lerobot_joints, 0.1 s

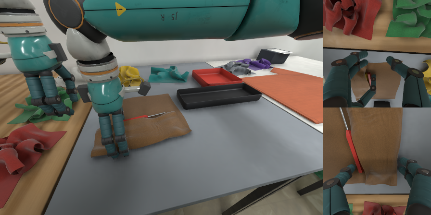R joints 76 20 -71 88 -111 89 79, 405 43 19, 0 0 -100, -100 -4 0, 102, tips 0 -60 146, 12 59 147, -12 59 147. L joints 88 54 -85 97 -90 75 61, 474 162 77, -1 0 -100, 100 0 -1, 42, tips 0 30 145, 12 -29 147, -12 -29 147. Torso joints 480. Base. Head -12 38. Camera 193 -18 247, 77 -17 -61, -21 -98 0
{"right_j1.pos": 76.2, "right_j2.pos": 19.9, "right_j3.pos": -71.2, "right_j4.pos": 87.7, "right_j5.pos": -110.8, "right_j6.pos": 88.5, "right_j7.pos": 78.7, "right_grip.pos": 81, "right_thumb_x.pos": 0.0, "right_thumb_y.pos": -60.0, "right_thumb_z.pos": 145.6, "right_index_x.pos": 11.5, "right_index_y.pos": 58.7, "right_index_z.pos": 147.0, "right_middle_x.pos": -11.5, "right_middle_y.pos": 58.9, "right_middle_z.pos": 146.8, "left_j1.pos": 88.2, "left_j2.pos": 53.7, "left_j3.pos": -85.5, "left_j4.pos": 96.6, "left_j5.pos": -90.0, "left_j6.pos": 74.5, "left_j7.pos": 61.0, "left_grip.pos": 33, "left_thumb_x.pos": 0.0, "left_thumb_y.pos": 30.2, "left_thumb_z.pos": 145.4, "left_index_x.pos": 11.5, "left_index_y.pos": -28.8, "left_index_z.pos": 146.8, "left_middle_x.pos": -11.5, "left_middle_y.pos": -29.0, "left_middle_z.pos": 146.9, "t1.pos": 479.9, "forward.pos": 0.0, "left.pos": 0.0, "turn_left.pos": 0.0, "pan.pos": -12.1, "tilt.pos": 37.9}

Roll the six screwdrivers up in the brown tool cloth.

{"right_j1.pos": 75.9, "right_j2.pos": 20.6, "right_j3.pos": -71.3, "right_j4.pos": 88.3, "right_j5.pos": -110.8, "right_j6.pos": 88.4, "right_j7.pos": 78.6, "right_grip.pos": 79, "right_thumb_x.pos": 0.0, "right_thumb_y.pos": -58.0, "right_thumb_z.pos": 145.6, "right_index_x.pos": 11.5, "right_index_y.pos": 56.7, "right_index_z.pos": 147.0, "right_middle_x.pos": -11.5, "right_middle_y.pos": 56.9, "right_middle_z.pos": 146.8, "left_j1.pos": 88.3, "left_j2.pos": 53.6, "left_j3.pos": -85.5, "left_j4.pos": 96.6, "left_j5.pos": -90.0, "left_j6.pos": 74.5, "left_j7.pos": 61.1, "left_grip.pos": 33, "left_thumb_x.pos": 0.0, "left_thumb_y.pos": 29.7, "left_thumb_z.pos": 145.3, "left_index_x.pos": 11.5, "left_index_y.pos": -28.7, "left_index_z.pos": 146.8, "left_middle_x.pos": -11.5, "left_middle_y.pos": -29.4, "left_middle_z.pos": 147.0, "t1.pos": 480.0, "forward.pos": -0.1, "left.pos": 0.2, "turn_left.pos": 0.0, "pan.pos": -12.1, "tilt.pos": 37.8}
